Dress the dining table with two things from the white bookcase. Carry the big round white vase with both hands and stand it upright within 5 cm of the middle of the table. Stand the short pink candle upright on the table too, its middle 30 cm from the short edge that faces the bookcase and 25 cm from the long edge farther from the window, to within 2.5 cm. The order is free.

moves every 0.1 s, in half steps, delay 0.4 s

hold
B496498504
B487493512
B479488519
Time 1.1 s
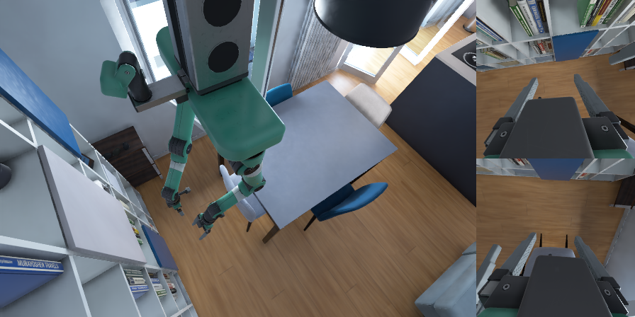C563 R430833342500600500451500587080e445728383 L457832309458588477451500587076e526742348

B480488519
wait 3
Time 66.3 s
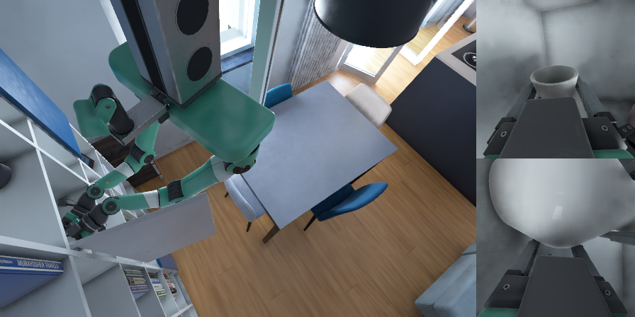C563 R338737273458504409498400496059e404734376 L350715265431503428428500569071e452720326

R516484513 L506482522
R523480529 L513476536
R530480543500498500500 L523474550
R542484561500496500500 L533480567
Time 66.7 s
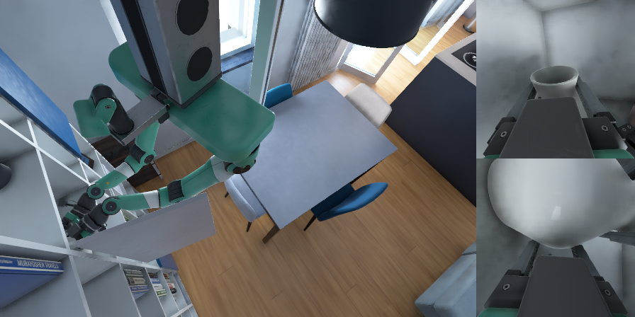C563 R339737273459505409497400496059e404734376 L351715265431504428428500569071e452720326

R551488575 L542484582500500504500
R559492587 L552488595
R566496596 L559492604
R569498602 L561494609500500504500
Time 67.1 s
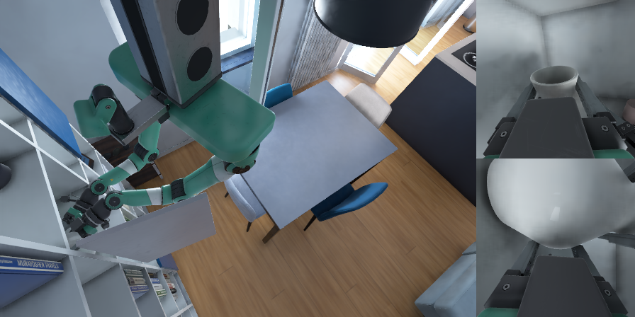C563 R342734278459505409498400495060e407736379 L354712270431504427427502569071e453722328

R569500606 L562496612
R566502609 L559498615
R562504612 L555500618502502505500
R557508614 L549504617502504505500
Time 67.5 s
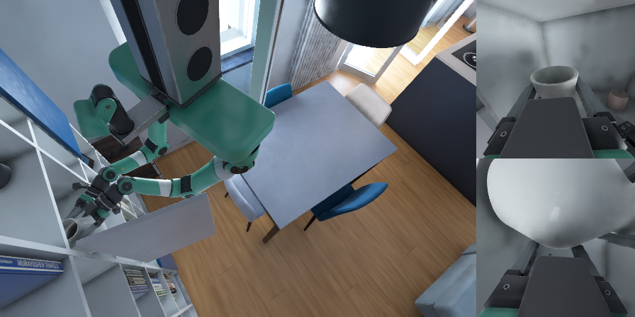C563 R351734292460506409498400495060e415742390 L363712285432504427427502568070e460729335

R551512614500502500500 L543508617
R537526610500504500500 L531520614502506505500
R524540605500506500500 L516536608502508505500
R505558599497506501500 L497554602502510505500
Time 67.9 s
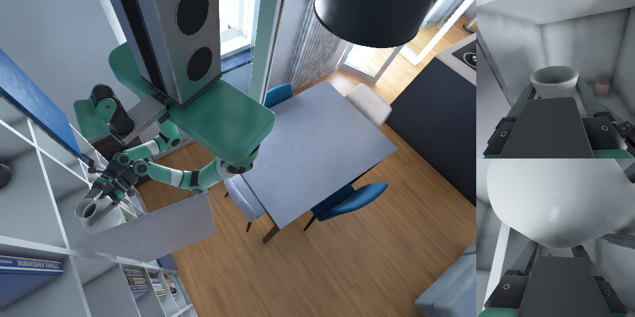C563 R360734310460506408498400495060e429744404 L372712302432504427427502568070e468734343

R493570597497508501500 L483568599503512503500
R483580595497508501500 L475576598503512503500
R479582593500510500500 L471580596504512502500
R479582589500510500500 L473578593504512502500
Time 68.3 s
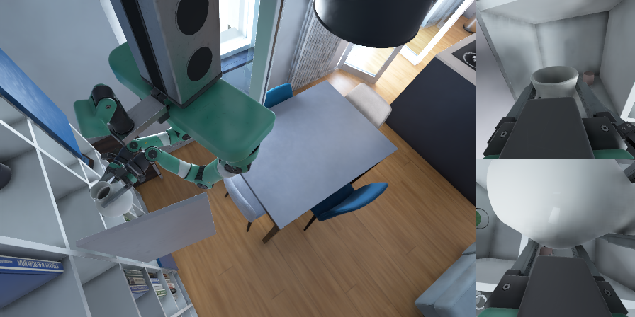C563 R366739328458506409497400495060e443742412 L378717320431504428428502569071e474737349

R478578584500510500500 L473574588504512502500
R485564569 L477560573
R488546551498506499500 L482544555502508501500
R494528530 L488524534
